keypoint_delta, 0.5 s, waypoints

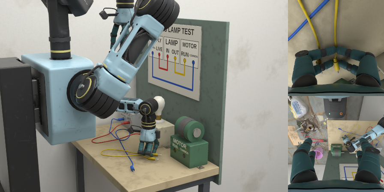R -63 159 1281, 0 100 0, -50 0 86, 112, tips 19 -66 131, 19 66 131, -19 66 131, -19 -66 131. L 17 644 1476, 0 100 0, 34 0 94, 0, tips 19 6 109, 19 -7 109, -19 -13 108, -19 14 108. Base. Camera 635, 0 25 97, 100 0 0

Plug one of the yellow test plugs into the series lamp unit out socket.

R500500500 L500502500499501499499501499t500493496i500508495m500507496r500493495 B500500500
